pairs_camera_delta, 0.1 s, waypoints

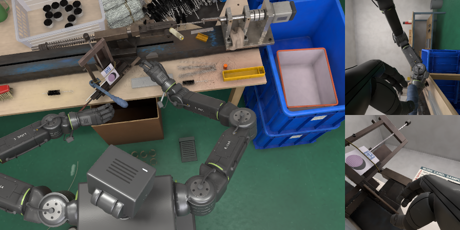R -118 -195 1311, -64 -46 62, -32 -57 -76, 22, tips 13 22 104, 20 57 105, 5 57 105, -8 34 56, -18 33 50. L -244 -13 1195, 50 -44 75, -86 -13 49, 26, tips 12 -20 104, 18 -58 105, 4 -59 105, -10 -59 102, -23 -61 92. Base. Camera 1983, -4 -34 -94

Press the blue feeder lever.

R: position x=+1 y=+0 z=+0 rotation rx=+0.1 ry=+0.1 rz=+0.2 thumb thumb_x=+0 thumb_y=-1 thumb_z=+0 index index_x=+0 index_y=+0 index_z=+0 middle middle_x=+0 middle_y=+0 middle_z=+0 ring ring_x=+0 ring_y=-1 ring_z=+0 little little_x=+0 little_y=+0 little_z=+0 | L: position x=+25 y=-28 z=+24 grip=+1 thumb thumb_x=+0 thumb_y=+1 thumb_z=+0 middle middle_x=+0 middle_y=+0 middle_z=+0 ring ring_x=+0 ring_y=+0 ring_z=+0 little little_x=+0 little_y=-1 little_z=+0
